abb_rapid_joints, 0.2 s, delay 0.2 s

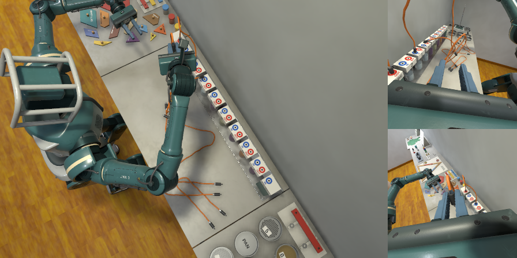R joints 129 39 -86 80 -41 62 -19, 478 -51 570, 29 84 -47, 95 -33 -1, 13. L joints 48 77 -46 99 -23 66 -81, 439 253 271, 13 -97 -21, -99 -13 0, 30. Torso joints 327. Base. Camera 249 -540 1429, 17 23 -96, 88 -48 4
T_ROB_R: MoveAbsJ [128.8,38.9,-86.0,80.5,-41.2,62.5,-19.1], vmax, fine, tool0;
T_ROB_R: g_MoveTo 12.6;
T_ROB_L: MoveAbsJ [48.2,77.2,-46.4,98.7,-22.9,66.0,-80.6], vmax, fine, tool0;
T_ROB_L: g_MoveTo 30.5;
Set_torso [327.0];
Set_base [0.0,0.0,0.0];

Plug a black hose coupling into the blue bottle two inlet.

T_ROB_R: MoveAbsJ [128.8,39.0,-85.9,80.6,-41.2,62.3,-19.1], vmax, fine, tool0;
T_ROB_R: g_MoveTo 0.5;
